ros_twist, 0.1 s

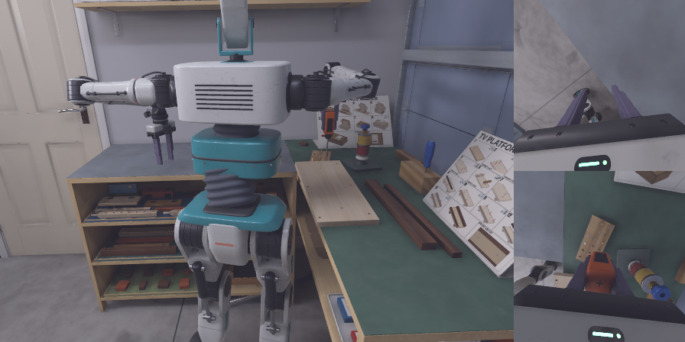R 590 -278 184, 1 1 -100, 26 -97 0, 42. L 296 419 81, 0 0 -100, 97 -23 0, 60. Base. Camera -917 -302 542, 90 22 -36, 23 -97 -2

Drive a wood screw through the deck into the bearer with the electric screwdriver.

right_twist: {linear: {x: 0.002, y: 0.000, z: -0.008}, angular: {x: 0.00, y: 0.00, z: 0.00}}
right_gripper: {position: 0.032}
left_twist: {linear: {x: 0.000, y: 0.000, z: 0.000}, angular: {x: 0.00, y: 0.00, z: 0.00}}
left_gripper: {position: 0.060}
cmd_vel: {linear: {x: 0.000, y: 0.000}, angular: {z: 0.00}}
